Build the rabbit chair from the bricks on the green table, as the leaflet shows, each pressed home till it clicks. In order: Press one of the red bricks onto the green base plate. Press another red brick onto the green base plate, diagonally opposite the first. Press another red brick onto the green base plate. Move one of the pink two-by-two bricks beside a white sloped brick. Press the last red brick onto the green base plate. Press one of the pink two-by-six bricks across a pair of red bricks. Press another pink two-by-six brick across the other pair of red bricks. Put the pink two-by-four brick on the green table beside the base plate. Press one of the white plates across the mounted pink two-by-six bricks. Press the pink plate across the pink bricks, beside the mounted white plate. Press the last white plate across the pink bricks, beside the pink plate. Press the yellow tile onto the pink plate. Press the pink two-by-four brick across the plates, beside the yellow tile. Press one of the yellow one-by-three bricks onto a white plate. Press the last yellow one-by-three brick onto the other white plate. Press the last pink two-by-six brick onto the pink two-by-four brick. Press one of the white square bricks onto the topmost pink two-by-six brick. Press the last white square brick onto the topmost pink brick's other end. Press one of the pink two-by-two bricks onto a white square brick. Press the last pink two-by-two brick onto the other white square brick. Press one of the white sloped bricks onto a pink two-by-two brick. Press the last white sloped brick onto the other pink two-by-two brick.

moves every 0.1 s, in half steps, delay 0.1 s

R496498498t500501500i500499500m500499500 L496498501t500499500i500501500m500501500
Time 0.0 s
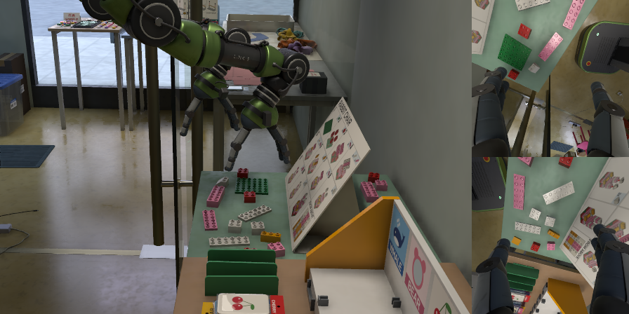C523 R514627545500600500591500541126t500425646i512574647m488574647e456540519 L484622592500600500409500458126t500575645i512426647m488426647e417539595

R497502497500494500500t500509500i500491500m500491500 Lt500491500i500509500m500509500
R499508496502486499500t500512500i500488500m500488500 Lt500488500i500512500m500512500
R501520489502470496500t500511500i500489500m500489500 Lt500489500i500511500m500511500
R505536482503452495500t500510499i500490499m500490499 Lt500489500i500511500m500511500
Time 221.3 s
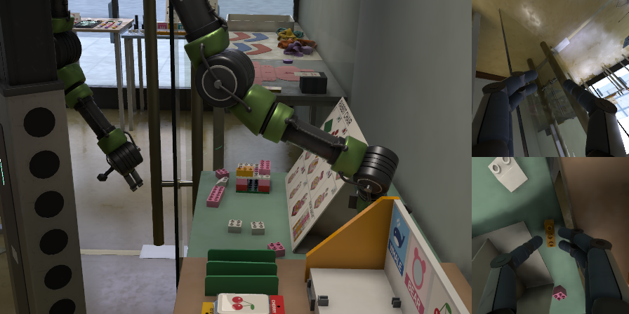C523 R573663505500600500473500404023t500479646i512519646m488520647e495566505 L418682638508578562433458562041t500529645i512472647m488472647e380574609

R497524500503498500500i500501501
R497520497t500505500i500500502m500496500
Ri500499502m500495500
Rt500506500i500498501m500495500
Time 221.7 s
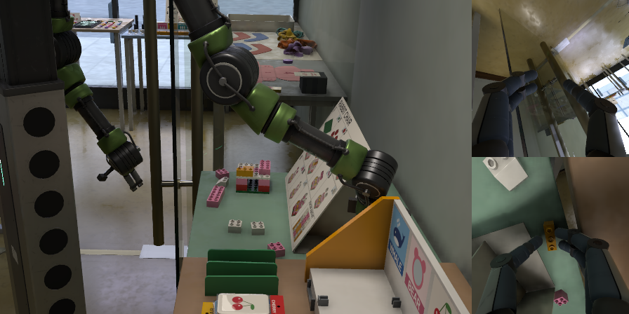C523 R573666505500600499474499403020t500480646i512515645m488520647e497565505 L418682638508578562433458562041t500529645i512472647m488472647e380574609

R497502497t500506500i500497501m500495500
Rt500500499i500502501m500495500
Rt500502499i500501500m500499500
Rt500515493i500491496m500490496
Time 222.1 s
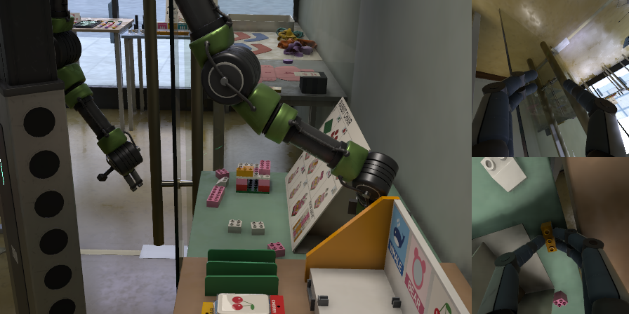C523 R573666505500600500474500403013t500483646i512512647m488515647e497565504 L418682638508578562433458562041t500529645i512472647m488472647e380574609

Rt500528486i500482491m500481491
Rt500535478i500475486m500474486
Rt500533480
Ri500474486
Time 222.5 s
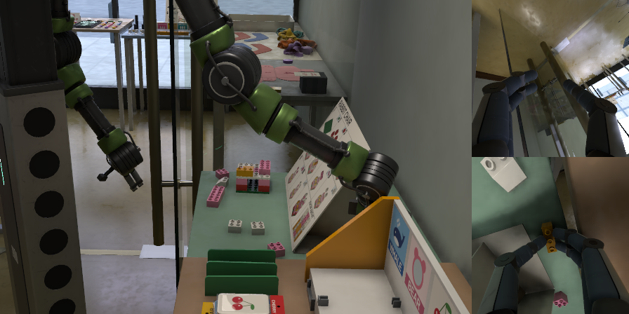C523 R574666505500600500474500403009t500486644i512511646m488514646e498565504 L418682638508578562433458562041t500529645i512472647m488472647e380574609

Rt500531482
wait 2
R495484497
R493468492
R487446482505498503500
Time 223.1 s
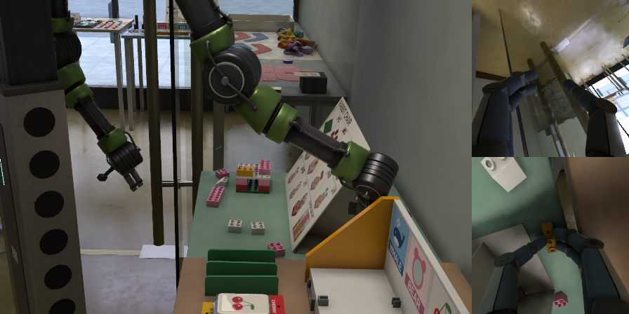C523 R573666505500600500474500403009t500486644i512511646m488514646e496566505 L418682638508578562433458562041t500529645i512472647m488472647e380574609

R475430469510496505500
R452416454514492509500
R428404449516488510500
R403398465514484507500
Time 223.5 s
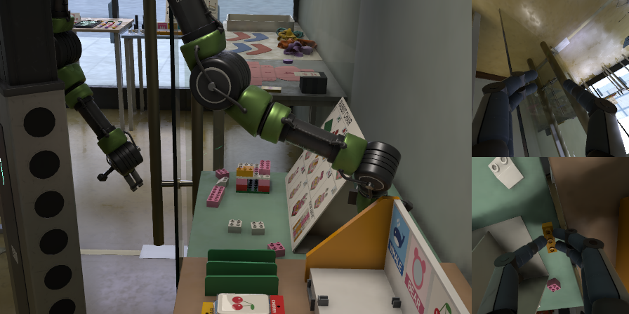C523 R569655500497600505477504403009t500486644i512511646m488514646e488569503 L418682638508578562433458562041t500529645i512472647m488472647e380574609

R387396493510480505500
R380404536503480503500
R383412573497480503500
R394430609493482504500
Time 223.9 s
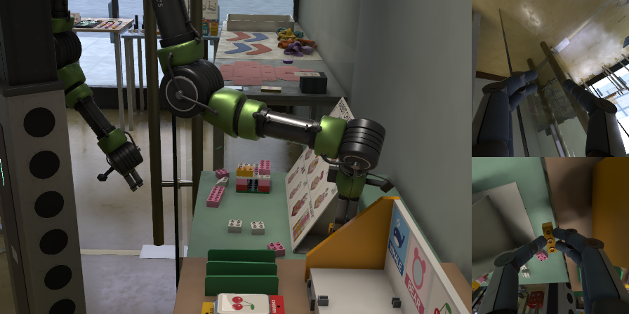C523 R555641498495599510485509402009t500486644i512511646m488514646e476573506 L418682638508578562433458562041t500529645i512472647m488472647e380574609

R408446632493482504500i500473485m500474486
R424466650491484505500
R436480657494488505500
R443494662494492505500
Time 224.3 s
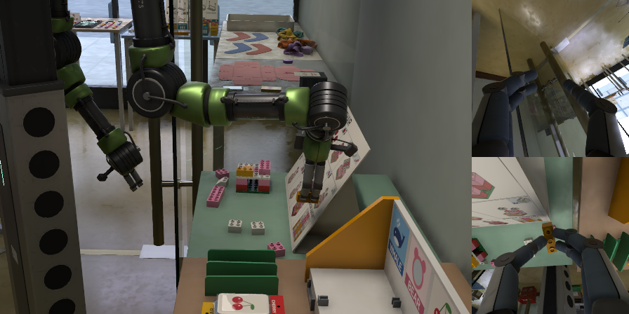C523 R538631520492600504496503400009t500486644i512511646m488513646e456575514 L418682638508578562433458562041t500529645i512472647m488472647e380574609

R448502665495494504500
R451510666496496501500
R455516667496498498500t500530483
R454522666496500498500
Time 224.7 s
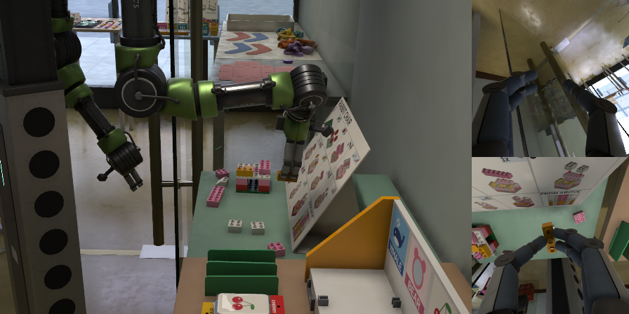C523 R531631542490599500499500400009t500486644i512511646m488513646e451575514 L418682638508578562433458562041t500529645i512472647m488472647e380574609

R454526666497500497500
R454528666499502496500
R454532666499504493500
R453534664499506493500
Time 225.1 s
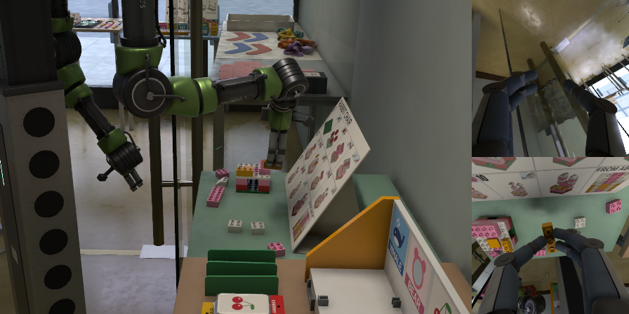C523 R524634568491600496499496400009t500486644i512511646m488513646e453575513 L418682638508578562433458562041t500529645i512472647m488472647e380574609

R451538663499506493500
R451540663501506492500
R450542661501506492500
R454544647501506492500
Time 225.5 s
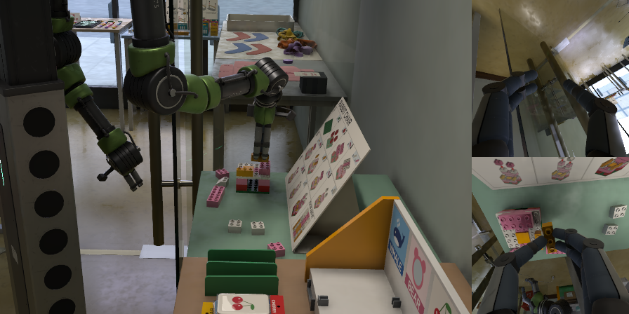C523 R517641597495600495495494400009t500486644i512511646m488513646e461575521 L418682638508578562433458562041t500529645i512472647m488472647e380574609

R459544629499506493500
R471542592t500530484i500472484
R482538556
R491526524503502497500
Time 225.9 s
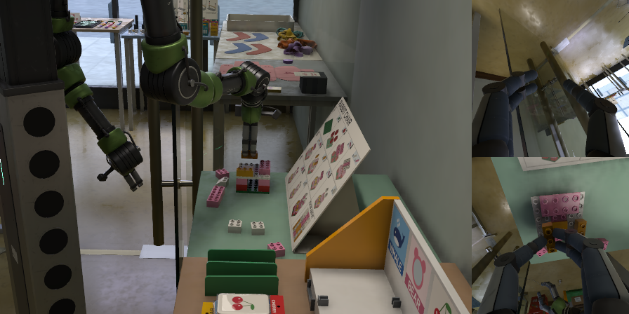C523 R511647616499600493493493400009t500486644i512511646m488513646e465573530 L418682638508578562433458562041t500529645i512472647m488472647e380574609

hold
R497504500
hold
R499500498500500500500
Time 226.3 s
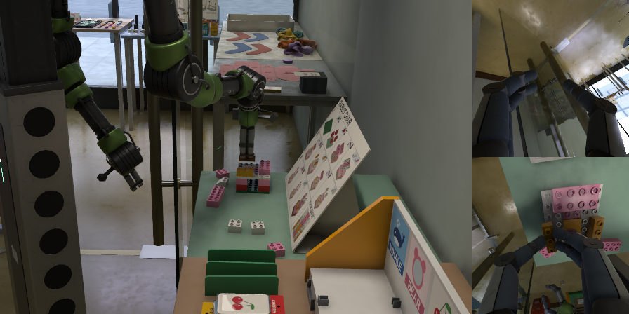C523 R510651619500600495492494401009t500486644i512511646m488513646e466573532 L418682638508578562433458562041t500529645i512472647m488472647e380574609

hold
R499500498500502500500
R496500495500508497500
R495502494499512496500
